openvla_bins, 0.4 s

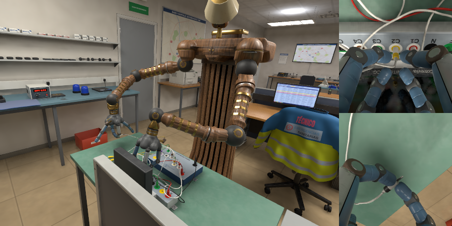R -394 178 1291, 1 96 27, -62 -21 75, 5, tips 0 -12 162, 140 0 163, 0 13 162, -136 0 165. L -137 285 928, -25 97 7, 97 24 7, 29, tips 0 25 179, 23 0 178, 0 -24 178, -23 0 178. Base. Camera 661, 5 -95 -30

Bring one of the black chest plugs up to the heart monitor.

139 68 86 112 139 97 0 128 130 127 126 128 129 128 125 125 131 128 130 130 65 123 163 139 100 58 128 129 128 129 128 128 128 127 128 127 128 128 128 128 128
